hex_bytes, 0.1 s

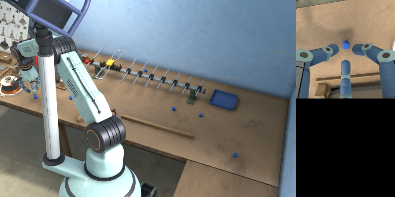R -590 1136 1294, -1 100 0, -51 0 86, 27, tips 0 -22 147, 19 11 146, -18 11 146. Base. Camera 1915, 0 68 74, 100 0 0

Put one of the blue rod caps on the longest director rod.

7F4812892800800800CE8800800800800800800800800800800800800
